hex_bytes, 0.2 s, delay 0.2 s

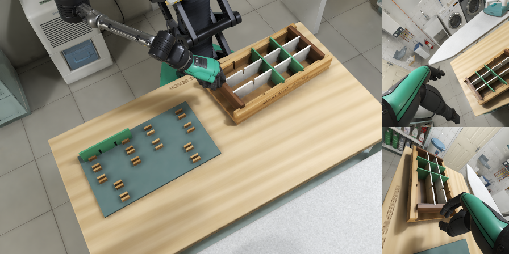R -27 932 693, 5 100 0, 100 -5 -2, 14, tips 15 32 125, 24 61 125, 6 62 126, -10 40 65, -21 39 60. L 273 653 954, 0 100 0, -50 0 87, 96, tips 15 12 123, 21 -106 124, 4 -106 125, -13 -107 122, -28 -104 102. Camera 1038, -8 86 50, 100 9 0

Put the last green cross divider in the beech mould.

6986167E78107E79C5D98800800800800800800800800800800800800800800800800800800800800800000800800800800800800800800800800800800800800800
